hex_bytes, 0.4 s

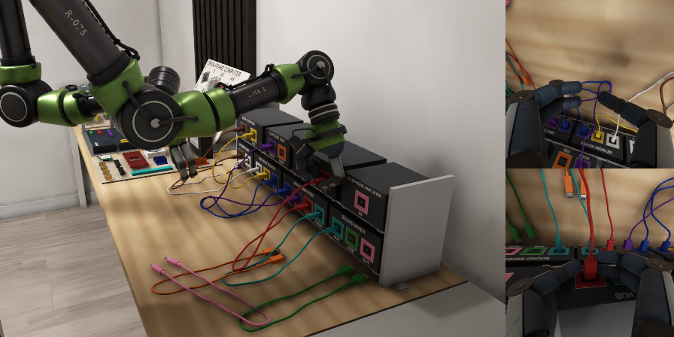R 136 384 905, -8 98 15, -56 -17 81, 20, tips 0 -19 129, 12 18 130, -12 18 130. L -162 427 1046, 29 95 -14, -36 24 90, 20, tips 0 19 129, 12 -18 131, -12 -18 131. Base. Camera 1305, 0 36 93, 100 0 0

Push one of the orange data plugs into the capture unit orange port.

81680A7B9800800800CDC8008108038007EC8048007F480C8047FF7FD800800800D708008008008008008008008008007F78027FD
